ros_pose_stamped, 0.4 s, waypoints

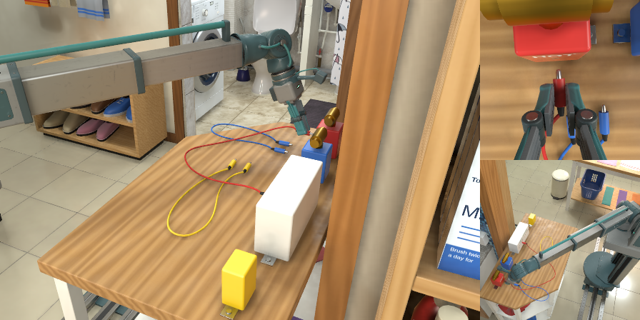R 679 712 58, 42 -1 -91, -2 -100 0, 11. Base. Camera 946 -308 575, -34 79 -51, 91 41 2
pose: {position: {x: 0.6786, y: 0.7123, z: 0.0579}, orientation: {x: 0.977, y: -0.011, z: 0.213, w: 0.002}}
gripper: {position: 0.0112}
base: {forward: 0.0000, left: 0.0000, turn_left: 0.000}

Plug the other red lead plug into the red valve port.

pose: {position: {x: 0.6881, y: 0.7150, z: 0.0580}, orientation: {x: 0.977, y: -0.011, z: 0.213, w: 0.002}}
gripper: {position: 0.0000}
